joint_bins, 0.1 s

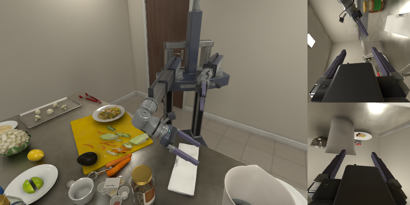R joints 23 189 182 61 -89 90, 846 -283 1090, 36 80 -48, -91 41 0, 80. L joints -36 6 22 -59 -15 -31, 616 -172 1172, 92 -38 -14, -12 7 -99, 80. Torso joints 715. Camera 1238 -474 1533, -87 9 -48, 12 99 -3

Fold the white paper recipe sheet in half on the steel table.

done
